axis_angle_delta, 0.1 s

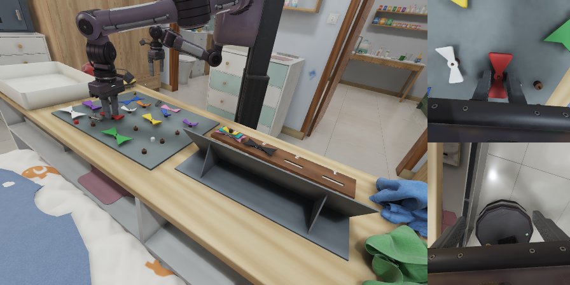R 442 -110 835, 0 0 -100, -26 -96 0, 110. L 495 434 811, 0 0 -100, 36 93 0, 25. Base. Camera 184 1130 1157, -9 -84 -53, -99 3 12

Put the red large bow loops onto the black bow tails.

right position: 0.0 0.0 0.0
left position: 0.1 0.0 -0.2
base: 0.0 0.0 0.0
